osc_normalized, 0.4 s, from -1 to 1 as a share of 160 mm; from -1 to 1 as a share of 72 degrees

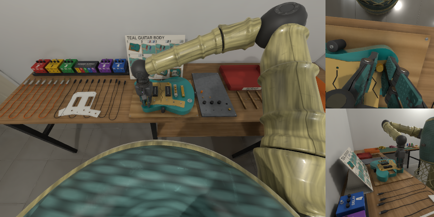R 544 156 80, 0 0 -100, 7 100 0, 19. Base. Head 7 55. Camera 122 9 634, 57 7 -82, 12 -99 0

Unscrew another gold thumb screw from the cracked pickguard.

[0.003, 0.005, -0.001, 0.007, -0.001, -0.611, 0.66, 0.000, 0.000, 0.000, 0.000, 0.000]
